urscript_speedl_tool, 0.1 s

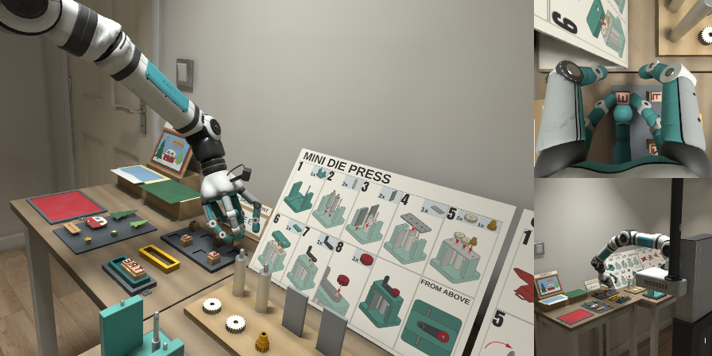R -34 365 703, 41 84 -35, -90 44 0, 42, tips 0 -49 146, 47 -15 147, 11 14 149, 12 -17 93, -17 -6 149. Base. Camera 425, 3 30 95, 99 -11 0

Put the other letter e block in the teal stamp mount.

speedl(in_tool([0.085, 0.015, -0.117, -0.40, -0.08, 0.92]), a=5)
rq_move(210)
set_thumb([0.000, 0.000, 0.000])
set_index([0.000, 0.000, 0.000])
set_middle([0.000, 0.000, 0.000])
set_ring([0.000, 0.000, 0.000])
set_little([0.000, 0.000, 0.000])
set_base([0.000, 0.000, 0.00])
